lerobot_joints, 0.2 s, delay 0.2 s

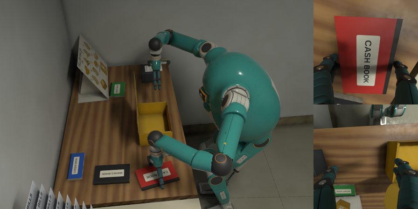R joints 83 75 -33 129 99 -107 -16, 397 -223 162, 1 1 -100, 0 100 1, 126, tips 0 -75 145, 12 74 146, -12 74 147. L joints 54 80 -29 112 80 -90 -35, 450 351 14, 0 0 -100, -22 98 0, 126, tips 0 76 146, 12 -74 147, -12 -74 147. Torso joints 382. Base. Camera 515 1362 1238, -6 -78 -62, -100 9 -3
{"right_j1.pos": 83.2, "right_j2.pos": 74.5, "right_j3.pos": -33.3, "right_j4.pos": 128.7, "right_j5.pos": 99.1, "right_j6.pos": -107.1, "right_j7.pos": -15.9, "right_grip.pos": 100, "right_thumb_x.pos": 0.0, "right_thumb_y.pos": -75.2, "right_thumb_z.pos": 145.2, "right_index_x.pos": 11.5, "right_index_y.pos": 74.3, "right_index_z.pos": 146.4, "right_middle_x.pos": -11.5, "right_middle_y.pos": 74.1, "right_middle_z.pos": 146.6, "left_j1.pos": 53.5, "left_j2.pos": 80.0, "left_j3.pos": -29.3, "left_j4.pos": 112.5, "left_j5.pos": 80.0, "left_j6.pos": -89.8, "left_j7.pos": -34.9, "left_grip.pos": 100, "left_thumb_x.pos": 0.0, "left_thumb_y.pos": 75.8, "left_thumb_z.pos": 145.6, "left_index_x.pos": 11.5, "left_index_y.pos": -73.8, "left_index_z.pos": 146.7, "left_middle_x.pos": -11.5, "left_middle_y.pos": -73.9, "left_middle_z.pos": 146.6, "t1.pos": 382.4, "forward.pos": 0.0, "left.pos": 0.0, "turn_left.pos": 0.0}

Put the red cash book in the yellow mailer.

{"right_j1.pos": 83.2, "right_j2.pos": 74.5, "right_j3.pos": -33.4, "right_j4.pos": 128.6, "right_j5.pos": 99.1, "right_j6.pos": -107.1, "right_j7.pos": -16.0, "right_grip.pos": 100, "right_thumb_x.pos": 0.0, "right_thumb_y.pos": -74.7, "right_thumb_z.pos": 145.6, "right_index_x.pos": 11.5, "right_index_y.pos": 74.3, "right_index_z.pos": 146.4, "right_middle_x.pos": -11.5, "right_middle_y.pos": 73.7, "right_middle_z.pos": 146.4, "left_j1.pos": 53.5, "left_j2.pos": 79.9, "left_j3.pos": -29.4, "left_j4.pos": 112.4, "left_j5.pos": 79.8, "left_j6.pos": -89.6, "left_j7.pos": -35.0, "left_grip.pos": 86, "left_thumb_x.pos": 0.0, "left_thumb_y.pos": 62.8, "left_thumb_z.pos": 145.6, "left_index_x.pos": 11.5, "left_index_y.pos": -61.8, "left_index_z.pos": 146.7, "left_middle_x.pos": -11.5, "left_middle_y.pos": -61.9, "left_middle_z.pos": 146.6, "t1.pos": 382.3, "forward.pos": 0.0, "left.pos": 0.0, "turn_left.pos": 0.0}
